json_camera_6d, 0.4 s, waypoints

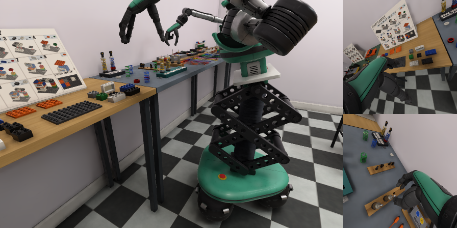R 5 -492 1303, 3 91 41, -100 3 0, 31, tips 15 24 124, 23 69 125, 6 70 125, -10 40 66, -22 39 60. L -85 -239 587, 4 91 42, 99 1 -12, 96, tips 15 12 123, 21 -106 124, 4 -106 125, -13 -107 122, -28 -104 102. Base. Camera 1042, -3 -91 -41
{"right": {"position": [0.005, -0.492, 1.303], "rotation": [0.013, 0.408, -0.913, -0.999, 0.035, 0.001], "gripper": 0.031, "thumb": [0.015, 0.024, 0.124], "index": [0.023, 0.069, 0.125], "middle": [0.006, 0.070, 0.125], "ring": [-0.010, 0.040, 0.066], "little": [-0.022, 0.039, 0.060]}, "left": {"position": [-0.085, -0.239, 0.587], "rotation": [0.109, -0.418, 0.902, 0.993, 0.006, -0.117], "gripper": 0.096, "thumb": [0.015, 0.012, 0.123], "index": [0.021, -0.106, 0.124], "middle": [0.004, -0.106, 0.125], "ring": [-0.013, -0.107, 0.122], "little": [-0.028, -0.104, 0.102]}, "base": [0.000, 0.000, 0.000]}

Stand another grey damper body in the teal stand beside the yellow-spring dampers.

{"right": {"position": [0.006, -0.482, 1.320], "rotation": [0.095, 0.413, -0.906, -0.995, 0.066, -0.074], "gripper": 0.031, "thumb": [0.015, 0.023, 0.124], "index": [0.023, 0.069, 0.125], "middle": [0.006, 0.070, 0.125], "ring": [-0.010, 0.040, 0.066], "little": [-0.021, 0.039, 0.060]}, "left": {"position": [-0.085, -0.239, 0.587], "rotation": [0.109, -0.418, 0.902, 0.993, 0.006, -0.117], "gripper": 0.096, "thumb": [0.015, 0.012, 0.123], "index": [0.021, -0.106, 0.124], "middle": [0.004, -0.106, 0.125], "ring": [-0.013, -0.107, 0.122], "little": [-0.028, -0.104, 0.102]}, "base": [0.000, 0.000, 0.000]}
